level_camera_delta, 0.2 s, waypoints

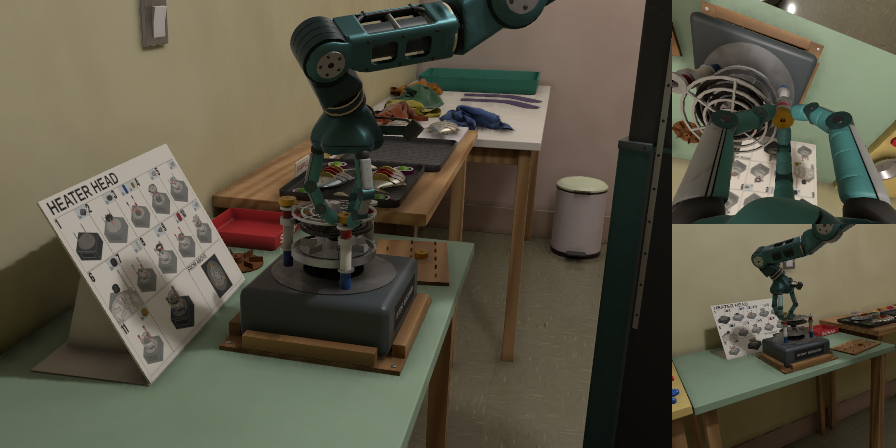R 17 312 1043, 0 100 0, -49 0 -87, 21, tips 0 -20 152, 16 9 152, -16 9 152. Base. Camera 517, 0 30 95, 100 -1 0

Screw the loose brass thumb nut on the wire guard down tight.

R501500500500492500501t500499500i501501500m499501500 B500500500
